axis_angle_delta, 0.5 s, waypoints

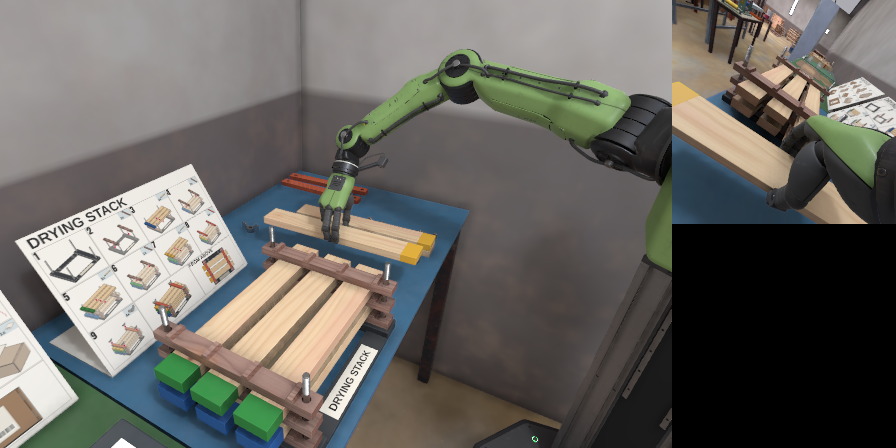R 431 -547 101, -1 3 -100, 78 62 1, 52, tips 15 12 124, 24 79 125, 7 79 125, -10 42 56. Base. Camera 812 216 609, -38 -78 -50, -90 43 3

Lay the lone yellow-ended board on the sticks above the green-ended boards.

position: 0.0 0.0 12.8; gripper: 3.7; thumb: 0.2 2.8 -0.6; index: -0.2 -1.5 -0.3; middle: -0.1 -1.4 -0.4; ring: 0.0 0.0 0.0
base: 0.0 0.0 0.0
